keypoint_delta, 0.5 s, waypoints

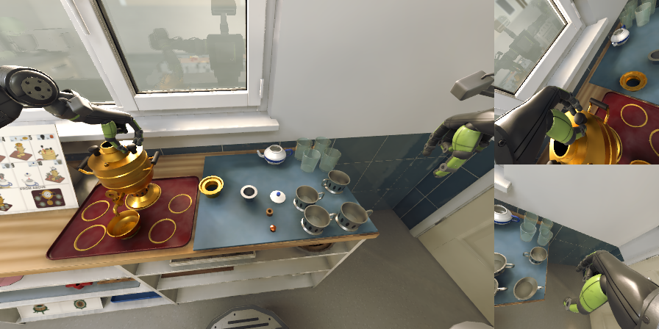R 407 241 278, 1 100 -1, 39 0 92, 38, tips 15 10 124, 15 84 125, 6 43 74, -10 40 66, -22 39 60. L -351 299 416, -1 100 -1, -42 -1 -91, 25, tips 15 -27 124, 24 -67 125, 6 -67 125, -10 -42 56, -22 -42 51. Base. Head -6 42. Camera 543, 0 67 74, 100 0 0

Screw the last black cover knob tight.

R500500499498500497502500505t500500500i500500500m500500500r500500500l500500500 L501500501544500496459500501t500501500i500499500m500499500r500502508l501502508 B500500500
